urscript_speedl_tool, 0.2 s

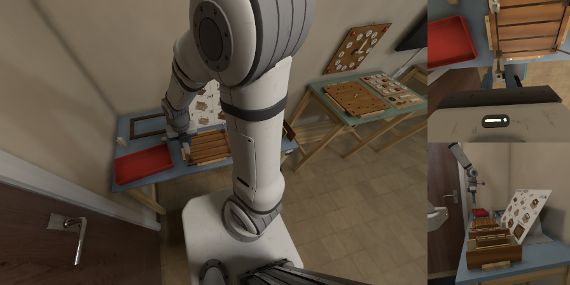R -122 568 377, 0 100 0, 97 0 26, 24. Base. Camera 738, 0 83 56, 100 0 0

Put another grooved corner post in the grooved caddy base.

speedl(in_tool([0.000, 0.003, 0.009, 0.00, 0.00, 0.00]), a=5)
rq_move(255)
set_base([0.000, 0.000, 0.00])
